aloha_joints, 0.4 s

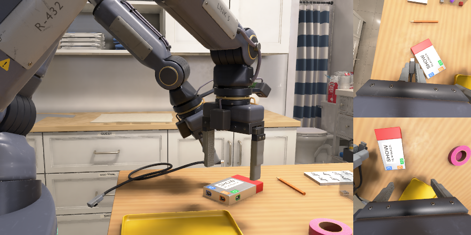R joints -29 48 1 77 -20 67 11, 504 16 96, 0 -1 -100, 47 -88 0, 100. L joints -22 29 -17 109 -32 22 26, 524 169 72, 43 -4 -90, -9 -100 0, 15. Torso joints 500. Camera 256 -543 285, 24 96 -15, 97 -24 0
[-0.375, 0.504, -0.298, 1.908, -0.553, 0.383, 0.449, 0.13, -0.508, 0.840, 0.009, 1.339, -0.342, 1.167, 0.190, 0.91, 0.500]

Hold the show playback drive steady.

[-0.794, 0.494, -0.591, 2.140, -0.692, 0.295, 0.873, 0.00, -0.542, 1.158, 0.023, 0.878, -0.325, 1.311, 0.168, 0.91, 0.500]
